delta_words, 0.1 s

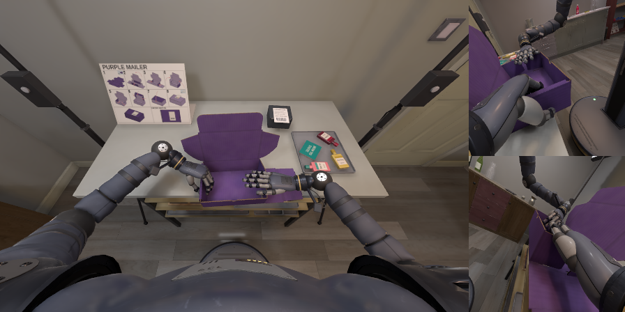R 113 610 245, -55 83 -5, -83 -54 15, 28, tips 51 105 74, 27 143 97, 4 154 102, -18 145 97, -40 124 84. L -124 591 249, 21 87 -44, -97 24 1, 14, tips 16 -33 124, 21 -62 125, 4 -61 125, -12 -58 122, -29 -59 109. Base. Head 0 54. Camera 919, 0 81 58, 100 0 0

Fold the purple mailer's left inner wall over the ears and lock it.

R left 1 down 2 away 1 tipaway 0 open 1t500499501i500500500m500500500r500500500l500500500 L left 3 down 1 near 2 tipnear 2 ccw 3 close 1t499500500i499500500m500500500r500502500l501501500 B500500500 E499500
